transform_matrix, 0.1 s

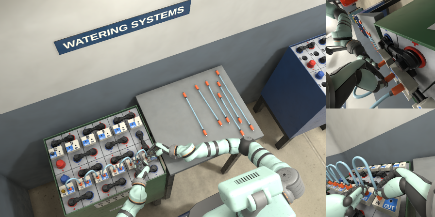R 476 191 925, -6 90 -43, 100 7 1, 0, tips 12 33 105, 14 48 107, 5 38 52. L 476 249 926, 94 13 -31, -14 99 0, 0, tips 13 -32 104, 13 -48 106, 5 -38 52. Base. Camera 34 355 2394, 39 -21 -90, -43 -90 2
right matrix: -0.037 0.997 -0.062 0.476 0.432 0.072 0.899 0.191 0.901 0.006 -0.433 0.925; gripper: 0.000; thumb: 0.012 0.033 0.105; index: 0.014 0.048 0.107; middle: 0.005 0.038 0.052
left matrix: -0.307 -0.141 0.941 0.476 -0.042 0.990 0.134 0.249 -0.951 0.001 -0.310 0.926; gripper: 0.000; thumb: 0.013 -0.032 0.104; index: 0.013 -0.048 0.106; middle: 0.005 -0.038 0.052
base: 0.000 0.000 0.000

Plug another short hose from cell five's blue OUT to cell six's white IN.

right matrix: -0.032 0.997 -0.063 0.478 0.441 0.071 0.894 0.193 0.897 0.001 -0.443 0.918; thumb: 0.020 0.078 0.071; index: 0.026 0.001 0.068
left matrix: -0.318 -0.142 0.937 0.478 -0.045 0.990 0.135 0.251 -0.947 0.000 -0.322 0.919; thumb: 0.020 -0.075 0.073; index: 0.024 -0.006 0.072
